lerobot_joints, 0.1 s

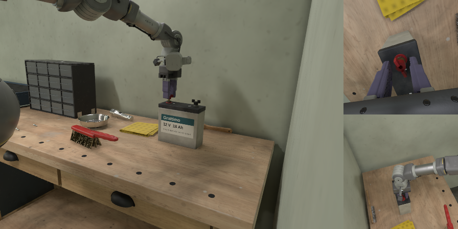R joints 15 85 -16 29 18 68 74, 683 -226 201, 0 0 -100, 99 -14 0, 34. Torso joints 412. Camera -187 -679 375, 86 43 -26, 46 -89 4
{"j1.pos": 15.3, "j2.pos": 84.6, "j3.pos": -16.5, "j4.pos": 28.6, "j5.pos": 18.0, "j6.pos": 68.1, "j7.pos": 74.0, "grip.pos": 36, "t1.pos": 412.3}

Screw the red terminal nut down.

{"j1.pos": 14.8, "j2.pos": 81.8, "j3.pos": -16.3, "j4.pos": 33.2, "j5.pos": 18.0, "j6.pos": 66.4, "j7.pos": 72.7, "grip.pos": 36, "t1.pos": 412.3}
